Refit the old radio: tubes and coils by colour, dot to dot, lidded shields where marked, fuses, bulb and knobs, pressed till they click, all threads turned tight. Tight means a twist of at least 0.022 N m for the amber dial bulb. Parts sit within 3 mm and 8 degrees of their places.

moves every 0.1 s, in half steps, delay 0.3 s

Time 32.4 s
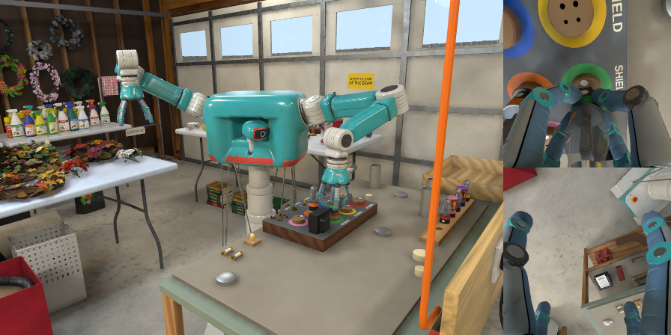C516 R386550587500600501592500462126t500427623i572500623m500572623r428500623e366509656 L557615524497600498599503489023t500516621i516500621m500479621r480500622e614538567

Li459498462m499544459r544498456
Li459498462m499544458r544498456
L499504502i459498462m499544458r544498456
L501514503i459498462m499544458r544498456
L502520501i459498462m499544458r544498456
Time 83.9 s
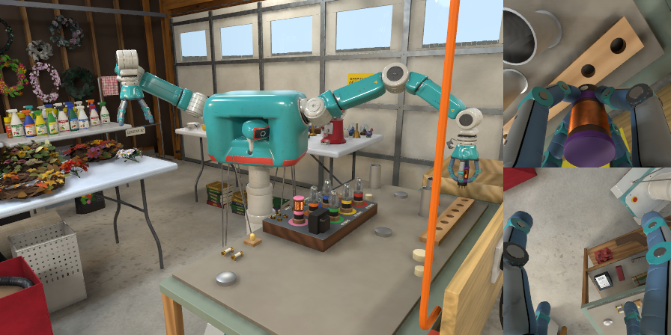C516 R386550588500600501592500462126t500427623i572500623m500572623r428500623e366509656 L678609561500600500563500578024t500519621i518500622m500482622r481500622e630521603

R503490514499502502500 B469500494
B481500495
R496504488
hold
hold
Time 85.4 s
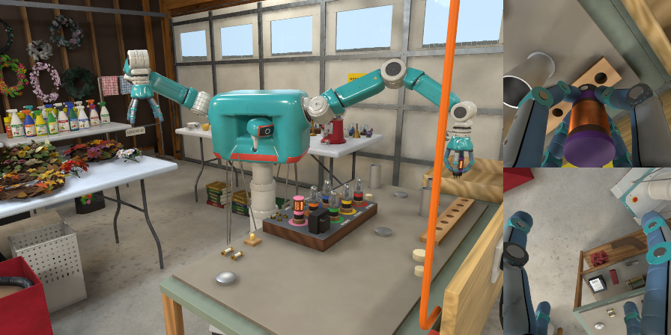C516 R393550597499600501593501463126t500427623i572500623m500572623r428500623e370509665 L679604577500600500565500576024t500519621i518500622m500482622r481500622e634516623

L374478490500534500500e481470525
L372482489502534501500e483478518
L372484489502536501500
L371484491501536503500
L371484491499534502500
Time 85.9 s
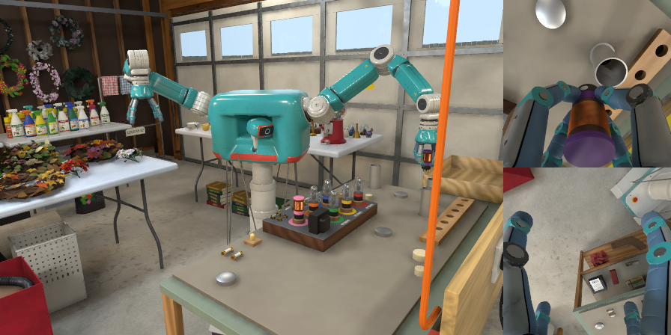C516 R392550597500600501593501463126t500427623i572500623m500572623r428500623e370509665 L647596574501600500585499553024t500519621i518500622m500482622r481500622e627504632

L372488489499534502500
L372492489502534501500e511516469
L371498488502534501500e520532453
L372506489499534502500e525548435
L381520490499532502500
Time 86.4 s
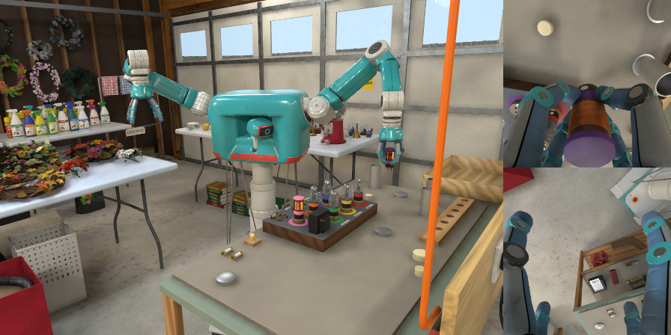C516 R392550597500600501593501463126t500427623i572500623m500572623r428500623e370509665 L613592571501600500597499523023t500519621i518500622m500482622r481500622e624500631

L389532490501530503500
L409556492501524503500
L432576493499518502500
L461572498500510500500
L484554502
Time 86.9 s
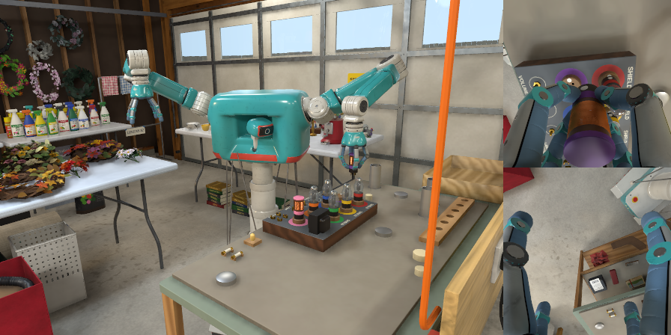C516 R392550597500600501593501463126t500427623i572500623m500572623r428500623e370509665 L580596568501600500600499492023t500519621i518500622m500482622r481500622e631517612

L498530503
hold
hold
hold
hold
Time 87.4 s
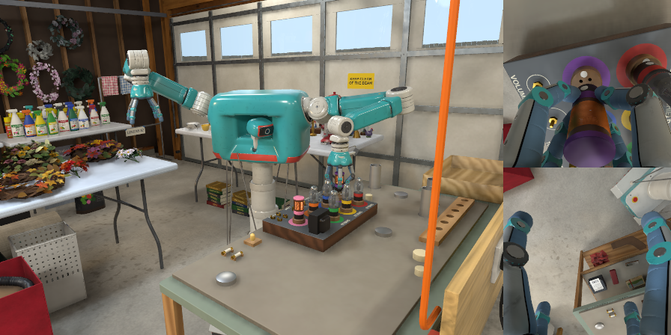C516 R392550597500600501593501463126t500427623i572500623m500572623r428500623e370509665 L571612567500600500599500484023t500519621i518500622m500482622r481500622e633542599

hold
L502496501
hold
hold
hold
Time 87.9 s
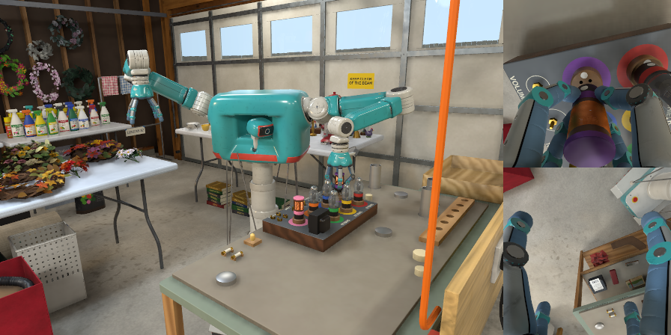C516 R392550597500600501593501463126t500427623i572500623m500572623r428500623e370509665 L571612567500600500599500484023t500519621i518500622m500482622r481500622e633542599

L502498504500502500500
L503498507497504501500
L501498506
L501500503
L500506500
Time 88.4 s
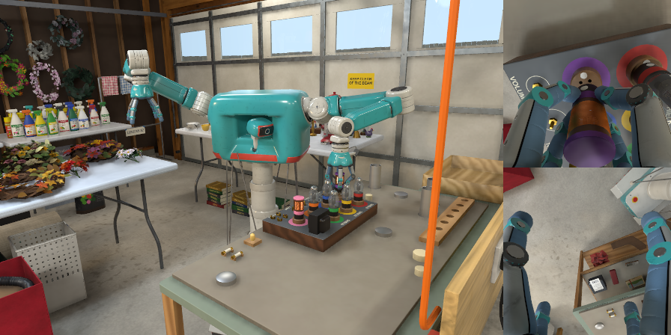C516 R392550597500600501593501463126t500427623i572500623m500572623r428500623e370509665 L571612567500600500599500483023t500519621i518500622m500482622r481500622e633541599

L500510500
L501510503
L501510503
hold
hold
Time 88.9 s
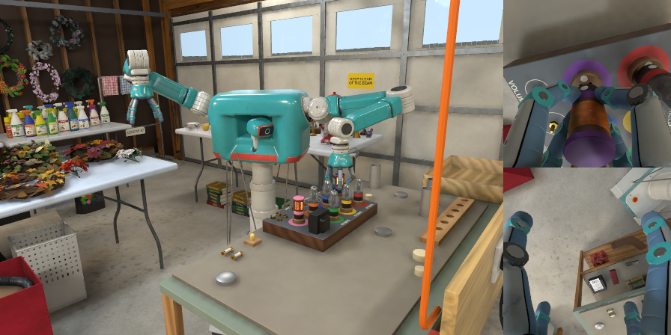C516 R392550597500600501593501463126t500427623i572500623m500572623r428500623e370509665 L571614568500600499598500482023t500519621i518500622m500482622r481500622e634541600

hold
hold
hold
L499504502
hold
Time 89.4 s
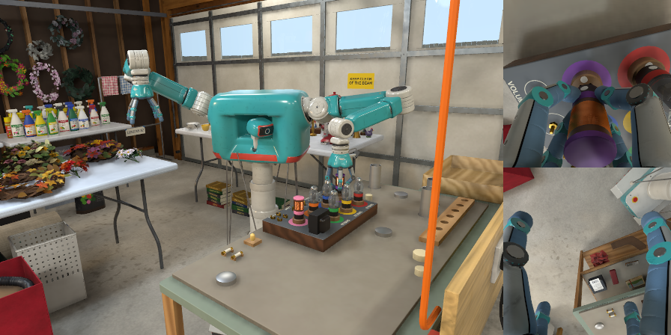C516 R392550597500600501593501463126t500427623i572500623m500572623r428500623e370509665 L571614568500600499598500482023t500519621i518500622m500483621r481500622e634541600

L501502503
L501500503
L501500503
L502498504
L504498501
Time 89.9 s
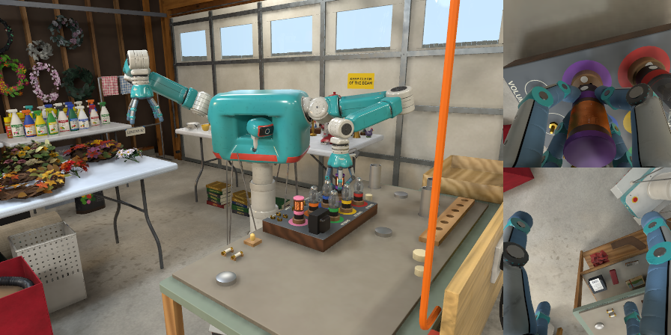C516 R392550597500600501593501463126t500427623i572500623m500572623r428500623e370509665 L571614568500600499598500482023t500519621i518500622m500483621r481500622e634541600

L501498498
L500502500
L500504500
L503504499
L503502499
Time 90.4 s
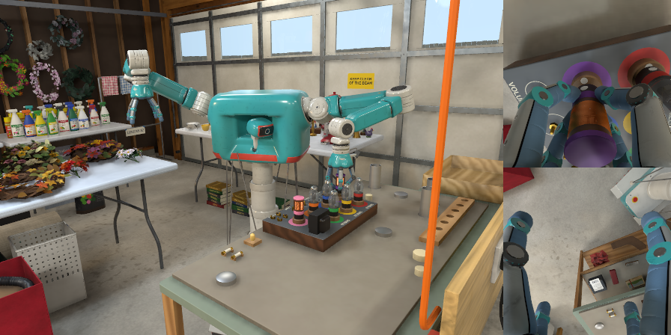C516 R392550597500600501593501463126t500427623i572500623m500572623r428500623e370509665 L571614568500600499598500482023t500519621i518500622m500482621r481500622e634541600

L502502501
L500504500502500501500
L500506500
L502504501502500501500
L502504501
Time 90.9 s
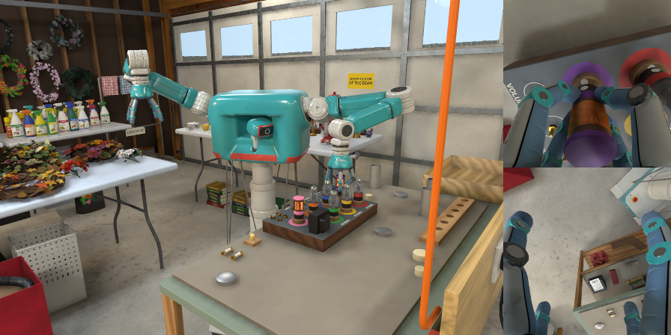C516 R392550597500600501593501463126t500427623i572500623m500572623r428500623e370509665 L571615568500600499598500482023t500519621i518500622m500482621r481500622e634542600

L502504501
L502506501
L502508501
L502510501
L502508501503500499500
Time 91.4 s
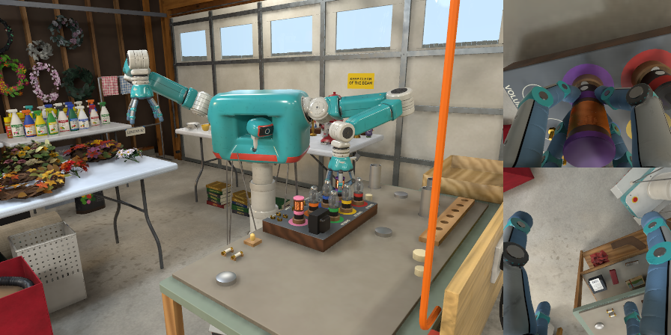C516 R392550597500600501593501463126t500427623i572500623m500572623r428500623e370509665 L571617568499600500598501482023t500519621i518500622m500482621r481500622e634543599

hold
L501506503
L501506503501500498500
hold
L502498501499500502500
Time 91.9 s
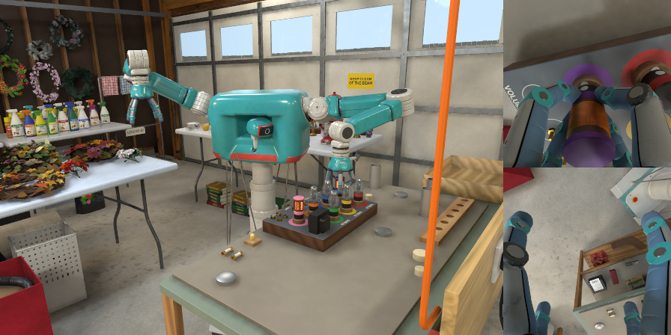C516 R392550597500600501593501463126t500427623i572500623m500572623r428500623e370509665 L571617568499600501598501482023t500519621i518500622m500482621r481500622e634544599

hold
hold
hold
hold
L500504500
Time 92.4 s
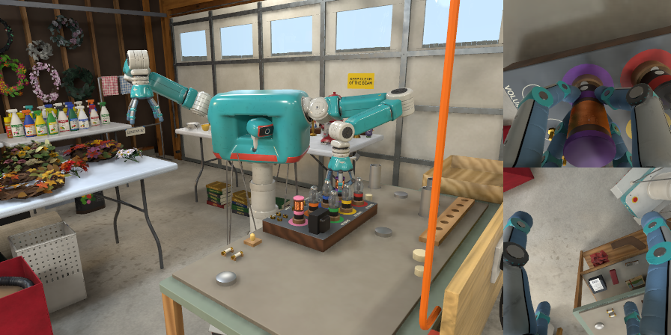C516 R392550597500600501593501463126t500427623i572500623m500572623r428500623e370509665 L571617568499600500598501482023t500519621i518500622m500482621r481500622e634543599

L500510500499500497500
L502518501
L502528501i457501459m500542461r543501460
L502534501m500542460
L503534499
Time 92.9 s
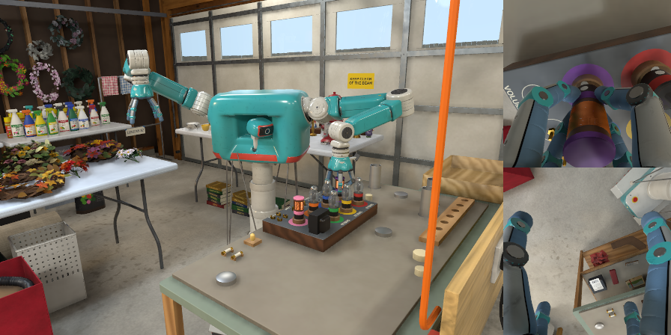C516 R392550597500600501593501463126t500427623i572500623m500572623r428500623e370509665 L571617568500600500598500482023t500519621i518500622m500482621r481500622e634544599

L503526499
L503514499
L503504499
L503496499
L503494499
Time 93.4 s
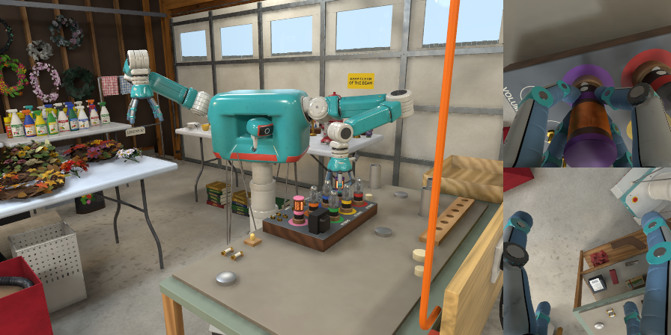C516 R392550598500600501593501463126t500427623i572500623m500572623r428500623e370509665 L571617568501600499598499482023t500519621i518500621m500483621r481500621e634545599

hold
hold
Lt500482490i473500483m500527484r527500484
L503498499t500501500i499500500m500501500r501500500
Lt500501500i501500500m500499500r499500500
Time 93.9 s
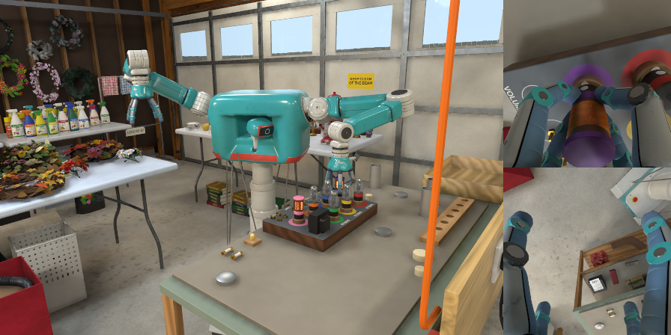C516 R392550597500600501593501463126t500427623i572500623m500572623r428500623e370509665 L571617568500600500598500482023t500519621i518500622m500482621r481500621e634544599

L503500499t500502500i502500500m500498500r498500500
Lt500503499i502500499m500498499r498500499
L502496501t500509501i510500500m500490500r491500500
L500478500t500517502i521500500m500479500r482500501
L499456502t500513502i518500501r484500501
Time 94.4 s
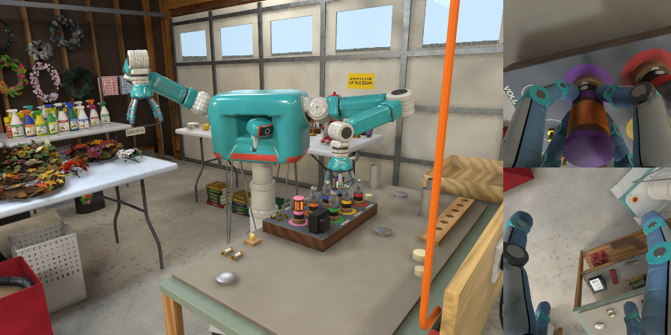C516 R392550597500600501593501463126t500427623i572500623m500572623r428500623e370509665 L571617568500600500598500482029t500522621i521500623m500479622r478500622e634544599

L499426502t500508501i510500501m500489501
L504404501t500503500i503500500m500497500
L528398495t500502500
L557408487
L588446480e477382581
